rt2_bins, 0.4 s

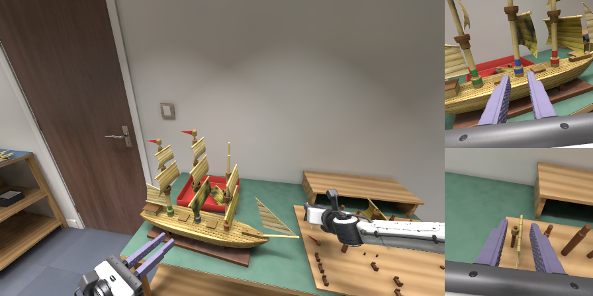R 638 -462 117, 82 -28 -50, -32 -95 1, 39. L 546 106 146, 75 -66 -9, -66 -75 0, 30. Base. Camera 162 -14 621, 91 -14 -40, -15 -99 0

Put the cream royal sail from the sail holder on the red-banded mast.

0 131 127 124 128 128 128 177 128 128 128 128 128 128 196 128 128 128
